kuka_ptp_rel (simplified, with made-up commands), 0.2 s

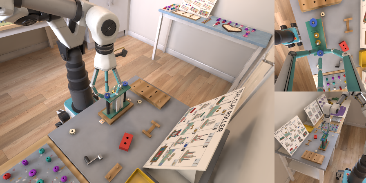R joints 133 42 -124 129 109 -69 117, 471 -141 162, 0 0 -100, 75 -66 0, 30, tips 0 -22 199, 18 11 199, -18 11 200. Torso joints 307. Base. Camera 835 -450 637, -41 60 -69, 76 64 10

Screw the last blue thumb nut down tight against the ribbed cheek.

PTP_REL {A1 -1.47, A2 0.83, A3 1.72, A4 0.17, A5 -0.86, A6 -1.29, A7 -19.65}
GRIP(30.2)
